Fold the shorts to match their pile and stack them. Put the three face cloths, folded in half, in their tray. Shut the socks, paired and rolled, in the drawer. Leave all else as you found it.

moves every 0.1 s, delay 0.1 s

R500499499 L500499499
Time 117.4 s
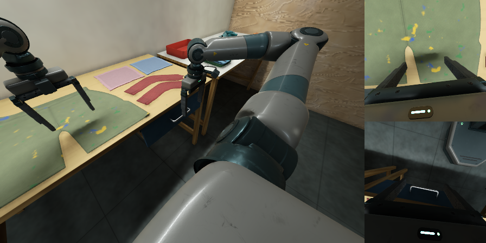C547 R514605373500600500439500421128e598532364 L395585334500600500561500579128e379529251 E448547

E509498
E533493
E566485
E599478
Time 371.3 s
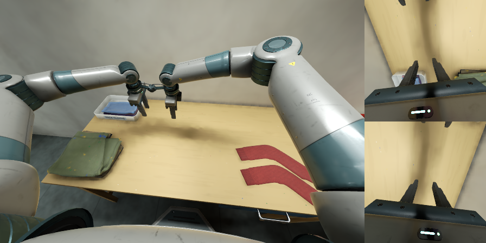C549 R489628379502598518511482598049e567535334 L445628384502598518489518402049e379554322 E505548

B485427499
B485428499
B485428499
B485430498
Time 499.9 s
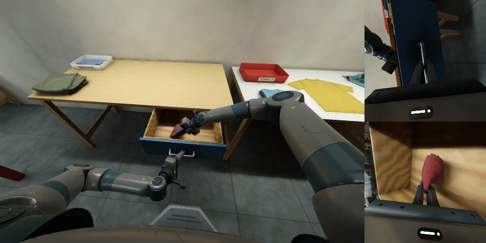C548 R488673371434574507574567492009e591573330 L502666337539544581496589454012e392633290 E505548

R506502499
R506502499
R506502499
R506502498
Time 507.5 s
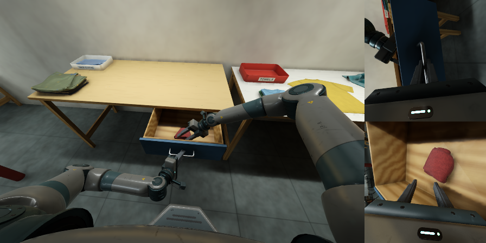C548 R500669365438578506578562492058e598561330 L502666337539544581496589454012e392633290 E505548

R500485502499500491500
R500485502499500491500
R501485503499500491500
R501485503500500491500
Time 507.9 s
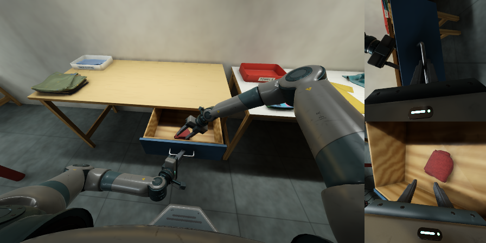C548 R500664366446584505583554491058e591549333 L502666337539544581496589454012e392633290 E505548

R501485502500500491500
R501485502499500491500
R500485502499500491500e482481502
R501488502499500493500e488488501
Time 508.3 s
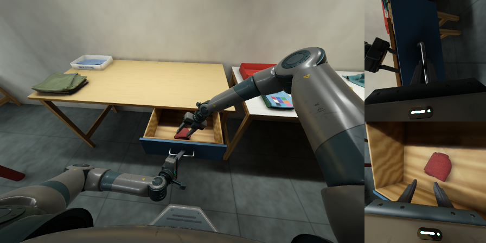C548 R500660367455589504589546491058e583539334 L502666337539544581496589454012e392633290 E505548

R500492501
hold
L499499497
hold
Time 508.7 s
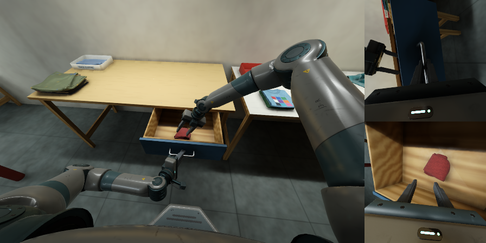C548 R500658367458591504590542491058e581537334 L502666337539544581496589454012e392633290 E505548

hold
R505482495500500497532e505488497
R510466492500500493500e508475494
R514451491500500491500e512467491
R516448490499500490500e517469489
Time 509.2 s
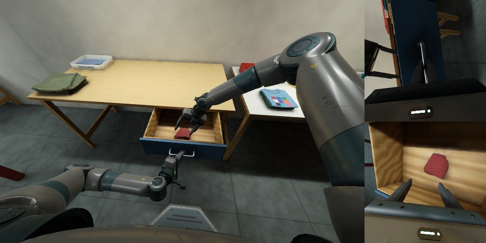C548 R502650366463593504592537491090e583530332 L502666337539544581496589454012e392633290 E505548

R516447490499500490500e519475489
R519448489499500490539e518475488
R531455488499500490500e522473485
R545463485499499490500e532478482
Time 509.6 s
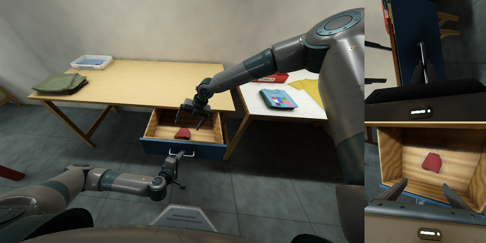C548 R509633363474596503596526490128e589520328 L502666337539544581496589454012e392633290 E505548

R557469483499499490500e542485480
R562472482499500491500e544485477
R563472482499500491500e545489475
R562473481499500491500e545492474
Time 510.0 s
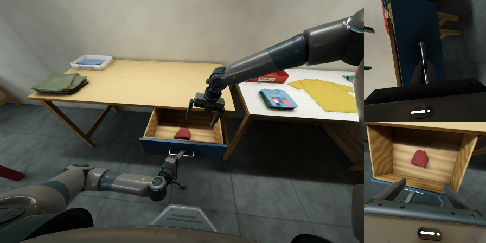C548 R528623358484599503598516491128e603513320 L502666337539544581496589454012e391633290 E505548

R562473481499500490500
R562472482499500490500e542494471
R562472482498500490500e541497470
R559474483498500491500
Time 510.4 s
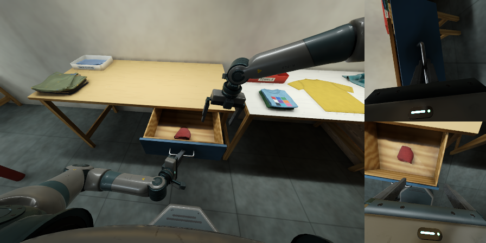C548 R549614352494600502599506490128e618511310 L502666337539544581496589454012e391633290 E505548

R543481487
R523489492499500496500
hold
hold
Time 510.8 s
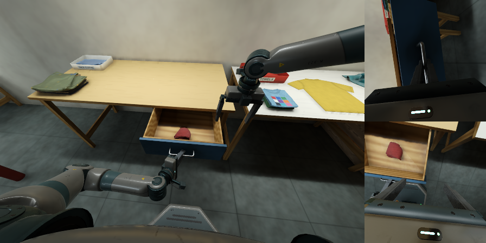C548 R560609349500600500600500490128e625509304 L502666337539544581496589454012e391633290 E505548

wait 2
L499499499
L499499502
L499499504
L500499507
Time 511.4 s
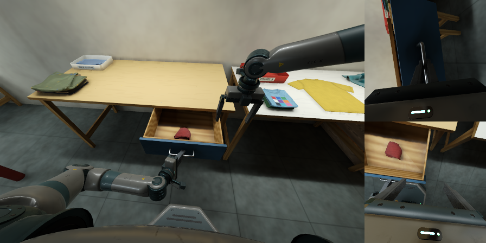C548 R560609349500600500600500490128e624509305 L502666337539544581496589454012e391633291 E505548

L500499512
L501499517
L501499520
L501499521
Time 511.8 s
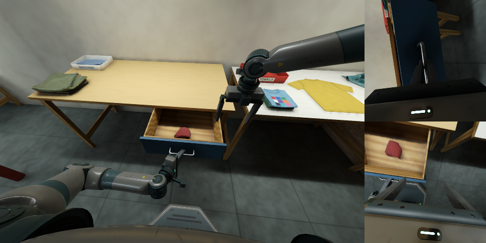C548 R560609349500600500600500490128e624509305 L502666340539544581496588453012e392632293 E505548

L501499521
L501499522
L501499522
L501499522
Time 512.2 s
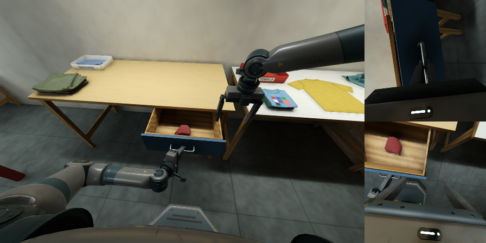C548 R560609349500600500600500490128e624509305 L503666346539544581496588453012e392631295 E505548

L501499521
L501499521
L501499521
L501499522
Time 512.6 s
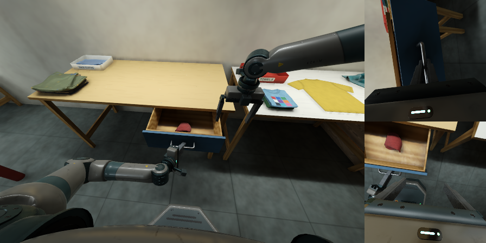C548 R560609349500600500600500490128e624509305 L503666352539545581496588453012e393629298 E505548

L501499522
L501499521
L501499521
L501499522
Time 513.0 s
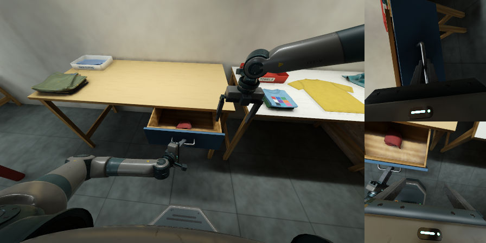C548 R560609349500600500600500490128e624509305 L504666357539545580496588453012e393628300 E505548

L501499522
L501499522
L501499521
L501499521
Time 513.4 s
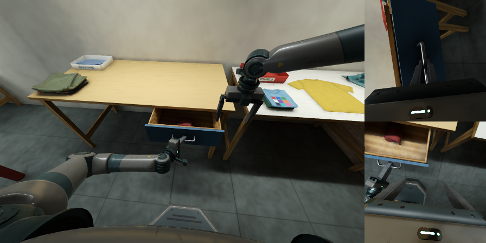C548 R560609349500600500600500490128e624509305 L504666363539545580496588453012e394626302 E505548

L501499521
L501499521
L501499521
L501499522
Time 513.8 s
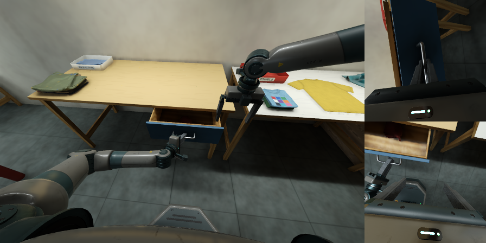C548 R560609349500600500600500490128e624509305 L505666369539545580496588453012e395625305 E505548

L501499522
L501499522
L501499521
L501499521
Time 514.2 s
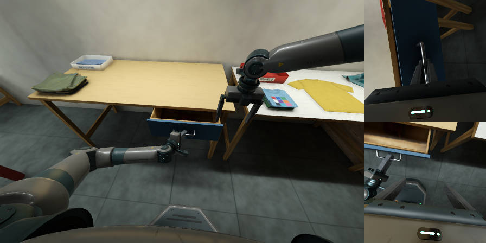C548 R560609349500600500600500490128e624509305 L505666375539545580496588453012e396624307 E505548

L501499521
L501499521
L501499521
L501499521
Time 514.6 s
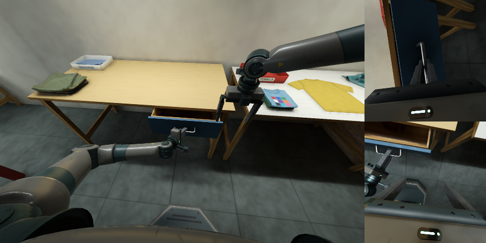C548 R560609349500600500600500490128e624509305 L506666381539544580496588453012e398623309 E505548

L501499521
L501499521
L501499522
L501499522
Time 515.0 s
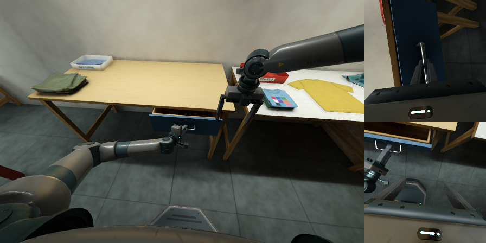C548 R560609349500600500600500490128e624509305 L507666387539544580496588453012e399621311 E505548

L501499521
L500499521
L500499521
L500499521
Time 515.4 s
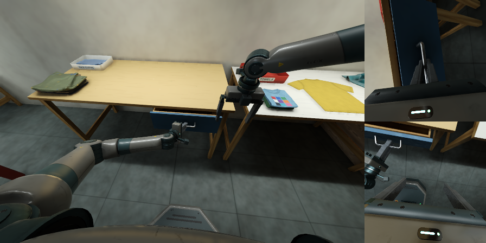C548 R560609349500600500600500490128e624509305 L507666393539544580496588453012e401620314 E505548

L500499518
L500499513
hold
hold
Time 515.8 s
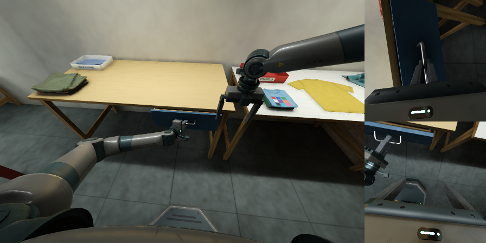C548 R560609349500600500600500490128e624509305 L507666397539544580496588453012e402619315 E505548

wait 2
L499499505
L499499506
L499499507
L499499508
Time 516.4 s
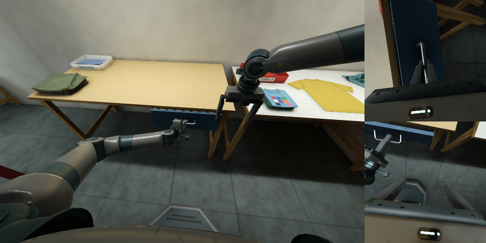C548 R560609349500600500600500490128e624509305 L508666398539544580496588453012e403619315 E505548

L499499508
L499499508
L499499508
L499499508
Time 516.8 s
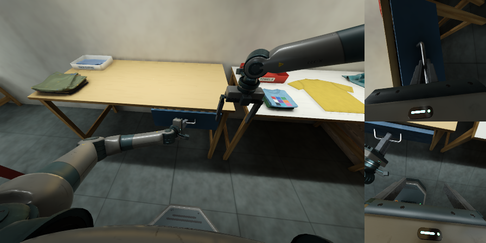C548 R560609349500600500600500490128e624509305 L508666399539544580496588453012e403619316 E505548

L499499508
L499499508
L499499508
L499499508
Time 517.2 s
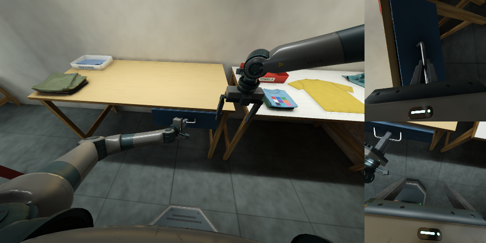C548 R560609349500600500600500490128e624509305 L508666401539544581496588453012e404619316 E505548

L499499508
L499499508
L499499508
L499499507
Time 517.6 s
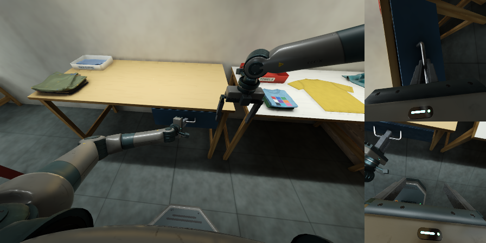C548 R560609349500600500600500490128e624509305 L508666402539544581496588453012e404618317 E505548

L499499507
L499499507
L499499508
L499499508
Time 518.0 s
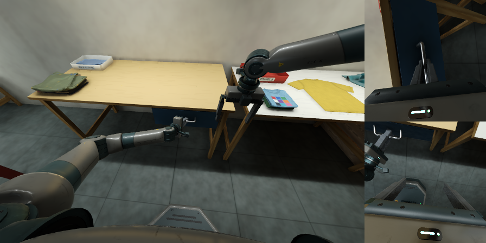C548 R560609349500600500600500490128e624509305 L508666403539544581496588453012e405618317 E505548

L499499508
L499499508
L499499508
L499499508
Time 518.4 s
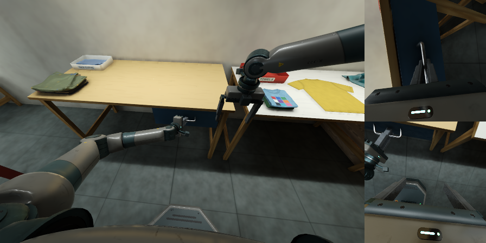C548 R560609349500600500600500490128e624509305 L508666405539544581496588453012e405618318 E505548

L499499507
L499499507
L499499508
L499499508
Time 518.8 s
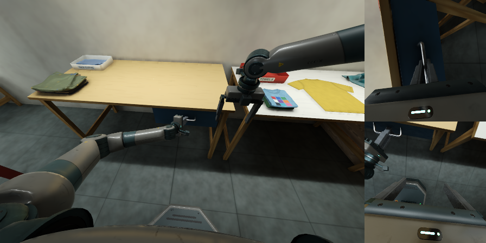C548 R560609349500600500600500490128e624509305 L508666406539544581496588453012e406618318 E505548

L499499508
L499499509
hold
hold
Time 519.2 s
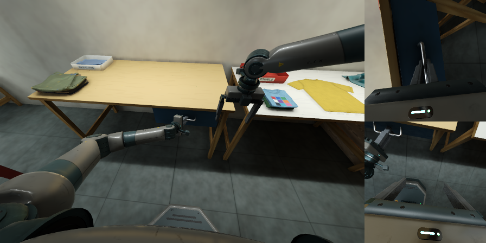C548 R560609349500600500600500490128e624509305 L508666407539544580496588453012e406618319 E505548

L499499500500500500500
hold
hold
hold
hold
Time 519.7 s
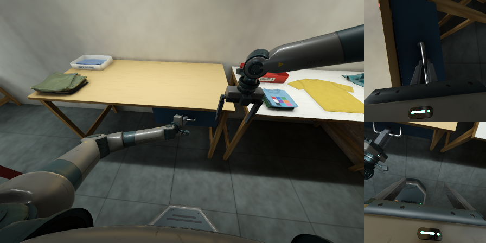C548 R560609349500600500600500490128e624509304 L508666406539544580496588453012e406618318 E505548

hold
L499499501500500501519
hold
hold
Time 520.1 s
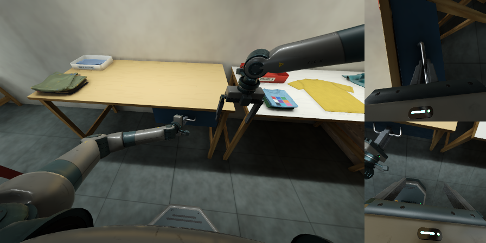C548 R560609349500600500600500490128e624509304 L508666405539545580496588453027e406618318 E505548

hold
hold
hold
hold
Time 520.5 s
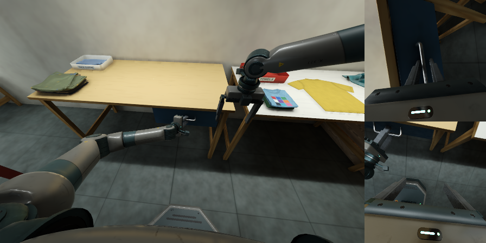C548 R560609349500600500600500490128e624509304 L508667405539546580495588452030e406617318 E505548

hold
L498493500
L494488491
L489483481
L486483472
L483483469501500500540
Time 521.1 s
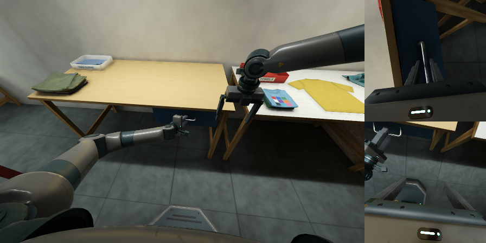C548 R560609349500600500600500490128e624509304 L506663402539545580495588453031e401617316 E505548

L480483469500500500540
L476483468500500500540
L473483468500500499540
L472484467500500499540e468492484
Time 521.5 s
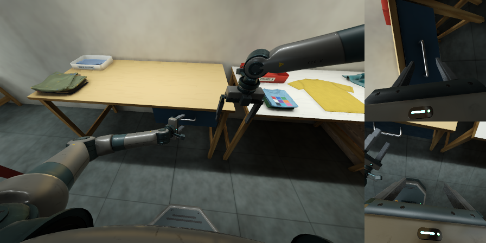C548 R560609349500600500600500490128e624509304 L499658392539545580495588453088e391615311 E505548

L472484467500500500526e469491484
L472483467e469490484
L472483468e470490483
L472483468501500500500e470489482
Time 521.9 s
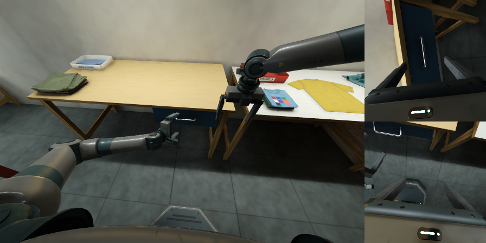C548 R560609349500600500600500490128e625509304 L490653381539545580495588453128e381612306 E505548

L472484468e470488481
L472484467
L472484467
L472483467
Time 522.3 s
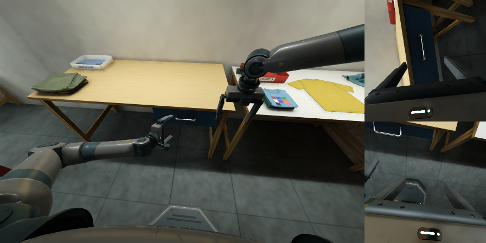C548 R560609349500600500600500490128e625509304 L481647370539545581495588453128e371608299 E505548

L473484467
L475485470
L483489480
hold
